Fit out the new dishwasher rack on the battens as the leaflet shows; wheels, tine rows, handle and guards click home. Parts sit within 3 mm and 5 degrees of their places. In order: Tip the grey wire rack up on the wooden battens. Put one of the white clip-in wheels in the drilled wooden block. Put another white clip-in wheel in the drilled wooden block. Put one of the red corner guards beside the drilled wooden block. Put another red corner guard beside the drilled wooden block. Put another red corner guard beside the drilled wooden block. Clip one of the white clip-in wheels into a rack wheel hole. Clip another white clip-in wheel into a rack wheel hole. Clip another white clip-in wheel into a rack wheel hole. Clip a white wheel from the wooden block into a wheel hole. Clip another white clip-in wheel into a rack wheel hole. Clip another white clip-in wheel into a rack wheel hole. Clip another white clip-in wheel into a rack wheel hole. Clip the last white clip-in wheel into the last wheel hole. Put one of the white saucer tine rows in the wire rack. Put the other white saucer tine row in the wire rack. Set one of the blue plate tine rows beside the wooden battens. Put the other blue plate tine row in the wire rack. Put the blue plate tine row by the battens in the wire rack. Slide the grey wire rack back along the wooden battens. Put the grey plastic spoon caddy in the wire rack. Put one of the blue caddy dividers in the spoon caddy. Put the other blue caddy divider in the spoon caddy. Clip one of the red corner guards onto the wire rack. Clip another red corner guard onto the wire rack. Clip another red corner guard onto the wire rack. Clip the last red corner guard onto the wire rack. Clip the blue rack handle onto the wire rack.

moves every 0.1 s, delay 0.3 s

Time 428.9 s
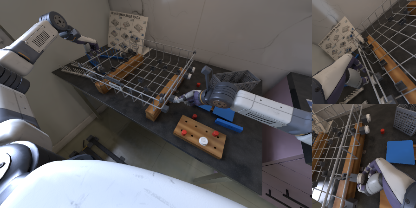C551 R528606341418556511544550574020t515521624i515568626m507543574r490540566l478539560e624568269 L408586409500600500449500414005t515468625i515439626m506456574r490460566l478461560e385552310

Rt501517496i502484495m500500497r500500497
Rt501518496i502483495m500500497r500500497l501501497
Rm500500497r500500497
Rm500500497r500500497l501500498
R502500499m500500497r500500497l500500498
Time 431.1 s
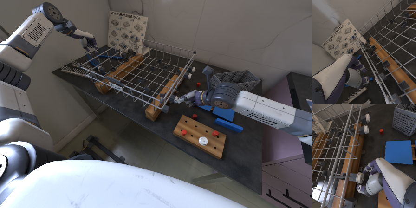C551 R529606341418556511544550574025t516518624i516573625m507543565r490541558l478540552e625568268 L406579410500600500449500414005t515468625i515439626m506456574r490460566l478461560e387550312

R514495491r500499503
R517490490501499499500m500500501r500500502l500500501
R516487489502497498500t500496500i500505500l500500501
R513489489505494497500
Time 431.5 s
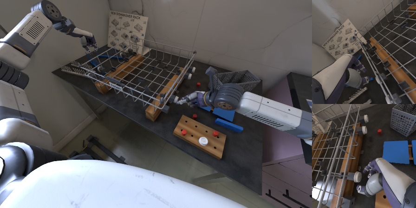C551 R532605338418556511544550574027t515517624i515576625m506544573r490540564l479539558e627567266 L406578410500600500449500414005t515468625i515439626m506456574r490460566l478461560e387548312

R509493490508491496500
R505496491509488494500i500501500
R504498492511487493500
R503499492511487494500
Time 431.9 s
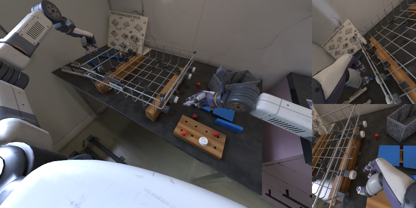C551 R538601334419558509541544580032t515514624i515580625m506543574r490540566l479539560e632564258 L406578410500600500449500414005t515468625i515439626m506456574r490460566l478461560e387548312

R503499491511486494500
R502499492511486493500
R502498492512487493500
R502498491512487493500
